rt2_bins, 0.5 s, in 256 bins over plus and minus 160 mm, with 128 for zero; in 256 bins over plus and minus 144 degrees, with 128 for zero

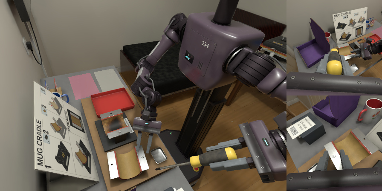R 473 194 131, 41 56 -72, 81 -59 0, 30. L 414 406 389, 67 -42 -62, -53 -85 0, 29. Base. Camera 666 485 735, -37 -64 -67, -90 44 8

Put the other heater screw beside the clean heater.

0 143 55 146 129 127 120 186 128 128 128 128 128 128 255 128 128 128
